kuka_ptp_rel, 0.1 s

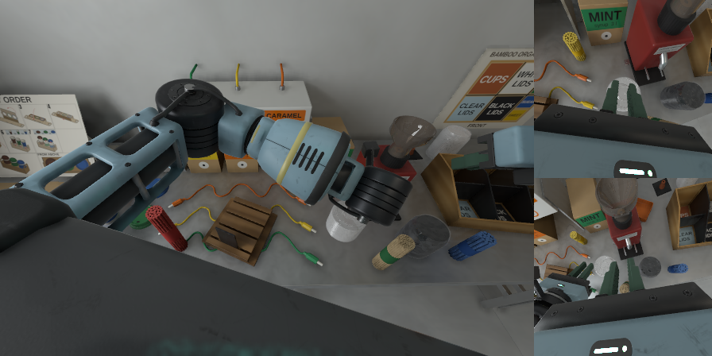R joints 83 54 -44 126 -111 97 45, 470 -246 344, 56 14 -82, 25 -97 0, 17. L joints 105 -1 -101 99 -133 83 99, 476 -101 197, 66 -9 -75, -13 -99 0, 17. Torso joints 491. Base. Head 17 49. Camera 123 23 592, 63 19 -75, 29 -96 0

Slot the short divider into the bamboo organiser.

R: PTP_REL {A1 -0.27, A2 -0.87, A3 -0.42, A4 0.77, A5 -0.24, A6 -0.22, A7 0.03}
R: GRIP(25.6)
L: PTP_REL {A1 0.70, A2 1.45, A3 0.55, A4 1.72, A5 0.50, A6 0.44, A7 -0.17}
